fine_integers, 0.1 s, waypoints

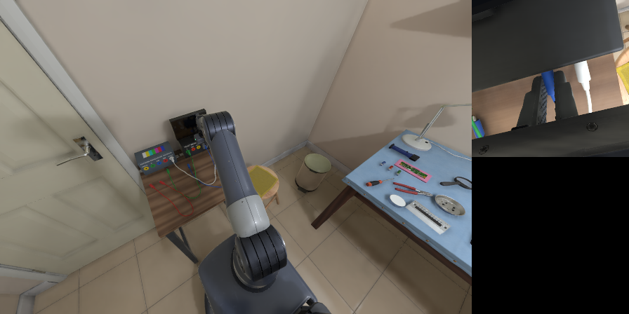R 724 -123 60, 25 0 -97, 0 -100 0, 12. Base. Camera 5 110 743, 57 -37 -73, -54 -84 0
72423,-12272,6019,-31147,12,-4011,1158,0,0,0

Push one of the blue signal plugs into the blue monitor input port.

73761,-12248,6214,-31096,15,-4537,0,81,-10,5
